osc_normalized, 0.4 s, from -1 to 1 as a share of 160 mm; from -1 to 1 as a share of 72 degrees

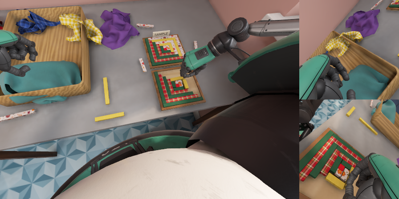R 292 -340 43, 0 -2 -100, 24 97 -2, 0, tips 17 40 106, 19 52 108, 6 44 72, -10 40 64, -21 39 58. L 468 153 173, 0 -1 -100, -83 56 -1, 9, tips 18 -29 107, 18 -64 108, 7 -43 74, -10 -41 66, -21 -39 60. Base. Head -27 61. Camera 109 -30 492, 32 -23 -92, -46 -89 6

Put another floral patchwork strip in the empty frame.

[0.092, 0.093, 0.020, 0.000, 0.000, 0.003, 1.00, 0.004, -0.033, 0.004, -0.002, 0.033, 0.002, 0.001, 0.001, 0.000, 0.000, 0.000, 0.001, -0.002, -0.002, -0.001, 0.000, 0.000, 0.000, 0.000, 0.000, 0.000, 0.80, 0.000, 0.000, 0.000, 0.000, 0.000, 0.000, 0.000, 0.000, 0.000, 0.000, 0.000, 0.000, 0.000, 0.000, 0.000, 0.000, 0.000, 0.000, 0.000, 0.000]
